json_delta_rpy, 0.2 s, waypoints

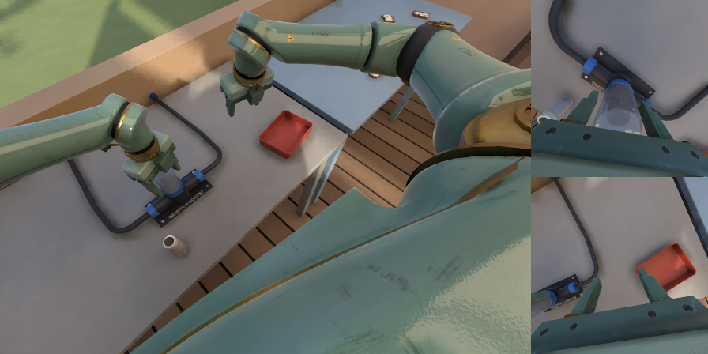R 521 -264 950, 33 -2 -94, -4 -100 1, 66. L 496 -4 863, -1 0 -100, 55 -83 -1, 73. Base. Camera 115 -39 1373, 40 -29 -87, -59 -81 0

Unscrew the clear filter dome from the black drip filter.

{"left": {"position": {"x": -0.4, "y": 0.3, "z": -0.3}, "rotation": {"roll": 0.0, "pitch": 0.0, "yaw": -8.7}, "grip": 0.30}}
